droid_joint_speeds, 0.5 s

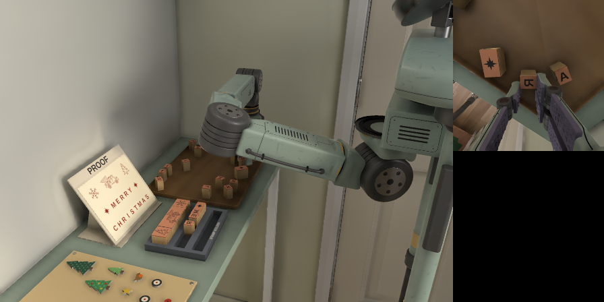R joints -31 105 84 112 74 90 -126, 627 -201 43, 0 0 -100, 71 -71 0, 21. Torso joints 584. Base. Camera 170 936 633, 38 -82 -42, -91 -42 0

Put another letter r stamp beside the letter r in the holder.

[-0.02, 0.11, -0.16, -0.08, -0.16, 0.14, 0.11, 1.00, 0.000, 0.000, 0.000, 0.000]
